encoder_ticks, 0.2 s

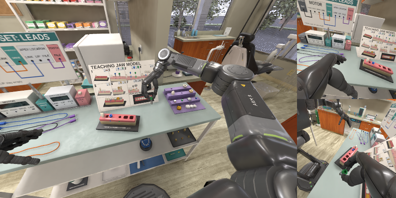R joints 100 41 -96 68 140 -89 -49, 472 -192 163, -43 4 -90, 9 100 0, 13, tips 15 33 124, 24 60 126, 6 61 125, -10 41 60, -21 41 54. L joints 84 104 -82 140 79 -34 74, 357 267 173, 18 -68 -71, -97 -26 0, 96, tips 15 12 123, 21 -106 124, 4 -106 125, -13 -107 122, -28 -104 102. Torso joints 295. Base. Head -21 39. Camera 91 -29 513, 70 -27 -66, -35 -94 1
3183,2515,953,2820,3637,1031,1485,13,15,33,124,24,60,126,6,61,125,-10,41,60,-21,41,54,3009,3233,1117,3646,2952,1660,2888,96,15,12,123,21,-106,124,4,-106,125,-13,-107,122,-28,-104,102,295,0,0,2048,1814,2497

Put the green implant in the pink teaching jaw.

3183,2471,981,2876,3590,1087,1456,0,16,37,123,23,58,125,6,59,124,-10,41,60,-21,41,54,3008,3233,1116,3646,2951,1660,2888,96,15,12,123,21,-106,124,4,-106,125,-13,-107,122,-28,-104,102,295,0,0,2048,1814,2497
